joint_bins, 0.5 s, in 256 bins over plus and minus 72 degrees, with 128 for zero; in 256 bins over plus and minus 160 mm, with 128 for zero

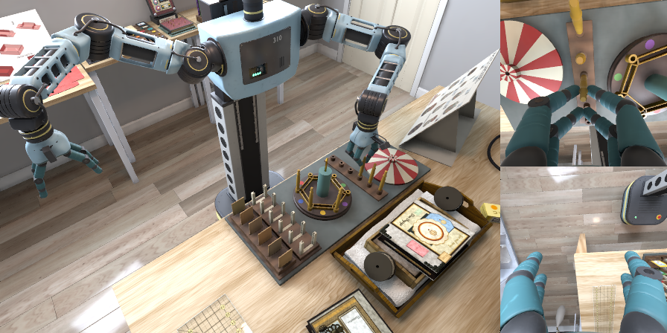R joints 39 128 -53 81 -61 88 52, 215 -671 326, 0 0 -100, 0 100 0, 112, tips 19 -66 131, 19 66 131, -19 66 131, -19 -66 131. L joints 78 39 -91 102 -101 83 -29, 455 129 104, 0 0 -100, -6 -100 0, 7, tips 19 11 131, 19 -12 131, -19 -6 130, -19 6 131. Torso joints 686. Base. Camera 932 -556 870, -62 34 -71, 54 84 -7

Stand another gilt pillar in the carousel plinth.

128 128 128 128 128 128 128 255 128 128 128 128 128 128 128 128 128 128 128 128 129 128 129 129 129 130 128 0 128 128 128 128 128 128 128 128 128 128 128 128 128 128 128 128
